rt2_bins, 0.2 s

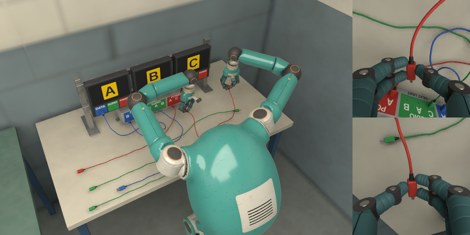R 473 -339 969, 10 -4 -99, 43 90 0, 8, tips 0 -11 145, 12 13 146, -12 14 146. L 460 -45 934, 10 5 -99, -39 92 1, 8, tips 0 13 144, 12 -13 146, -12 -12 146. Base. Camera -608 568 2087, 63 -33 -70, -48 -88 -2

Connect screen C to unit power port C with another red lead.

0 145 156 137 128 128 162 255 128 128 128 128 128 128 128 128 128 153 114 114 128 127 94 255 128 124 126 128 130 127 128 130 127 128 128 128
